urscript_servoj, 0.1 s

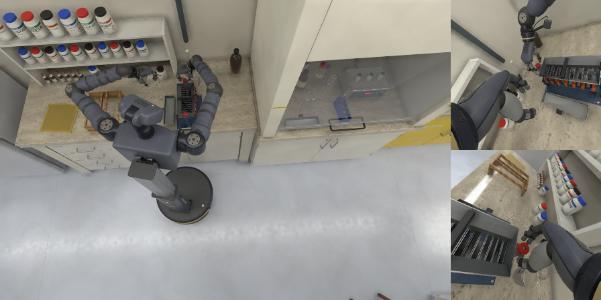R joints 90 10 -111 49 -41 56 111, 634 7 223, 1 0 -100, -1 100 0, 38, tips 14 20 124, 24 73 125, 6 73 125, -10 40 64, -21 40 57. L joints 89 59 -73 126 77 -74 39, 471 159 384, 0 0 -100, -87 50 0, 46, tips 15 -16 124, 24 -77 126, 7 -77 125, -10 -40 66, -21 -39 60. Torso joints 910. Base. Camera -382 -475 1690, 35 7 -93, 18 -98 -1
servoj([1.5753, 0.1712, -1.9293, 0.8575, -0.7110, 0.9770, 1.9421]) # right
rq_move(154) # right
set_thumb([0.014, 0.020, 0.124]) # right
set_index([0.024, 0.073, 0.125]) # right
set_middle([0.006, 0.073, 0.125]) # right
set_ring([-0.010, 0.040, 0.064]) # right
set_little([-0.021, 0.040, 0.057]) # right
servoj([1.5594, 1.0264, -1.2763, 2.1985, 1.3391, -1.2936, 0.6790]) # left
rq_move(133) # left
set_thumb([0.015, -0.016, 0.124]) # left
set_index([0.024, -0.077, 0.126]) # left
set_middle([0.007, -0.077, 0.125]) # left
set_ring([-0.010, -0.040, 0.066]) # left
set_little([-0.021, -0.039, 0.060]) # left
set_torso([0.910])
set_base([0.000, 0.000, 0.0000])

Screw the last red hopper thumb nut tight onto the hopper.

servoj([1.5252, 0.0708, -1.8712, 0.6280, -0.6903, 1.2181, 1.6731]) # right
set_index([0.025, 0.074, 0.125]) # right
set_ring([-0.010, 0.040, 0.066]) # right
set_little([-0.022, 0.040, 0.058]) # right
servoj([1.5607, 1.0235, -1.2766, 2.1990, 1.3385, -1.2957, 0.6821]) # left
set_base([0.000, 0.000, 0.0001])
